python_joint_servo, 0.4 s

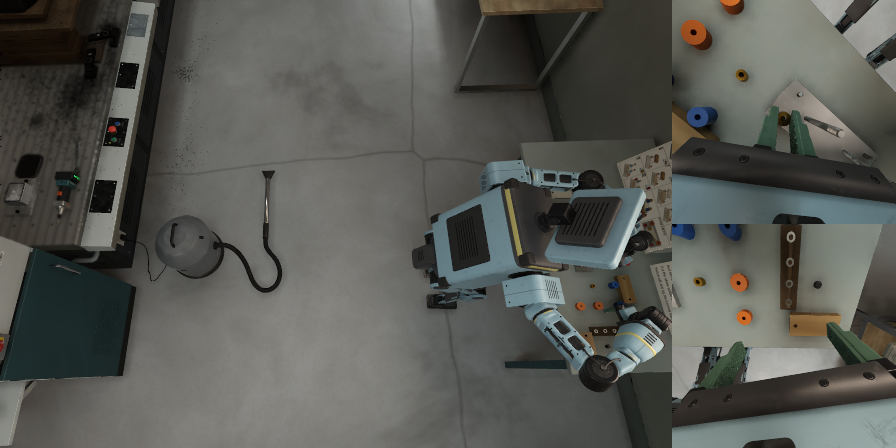R joints -2 118 39 114 112 -84 25, 439 -368 171, 0 0 -100, 24 -97 0, 110. L joints 124 -2 -98 60 -59 84 89, 503 -86 70, -35 -21 -91, -50 87 0, 16. Torso joints 360. Base. Camera -657 -489 1793, -1 35 -94, 100 -3 -2
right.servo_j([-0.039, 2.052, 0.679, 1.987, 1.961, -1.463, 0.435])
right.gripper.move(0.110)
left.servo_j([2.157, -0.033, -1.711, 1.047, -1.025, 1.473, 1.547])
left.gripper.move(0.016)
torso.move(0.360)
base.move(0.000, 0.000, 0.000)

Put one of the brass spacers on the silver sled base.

right.servo_j([-0.038, 2.051, 0.679, 1.988, 1.961, -1.464, 0.436])
left.servo_j([2.115, -0.035, -1.732, 1.047, -1.051, 1.435, 1.534])
left.gripper.move(0.000)
